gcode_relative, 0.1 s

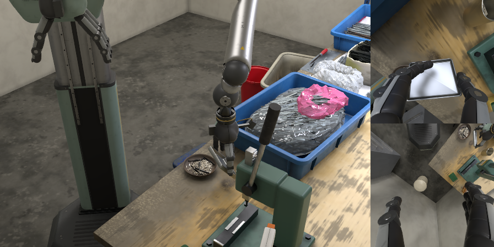R 551 103 597, 0 0 -100, 0 100 0, 126, tips 0 -75 145, 23 74 147, 0 74 147, -23 74 147. L 336 484 101, 3 3 -100, 100 3 3, 106, tips 0 62 148, 23 -7 147, 0 -62 147, -23 -59 151. Camera 1401 271 987, -82 6 -57, 9 100 -2

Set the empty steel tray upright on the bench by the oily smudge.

T2 G91 G1 X3.4 Y2.4 Z-0.4 A2.6 B0.1 C-3.5 S91.8
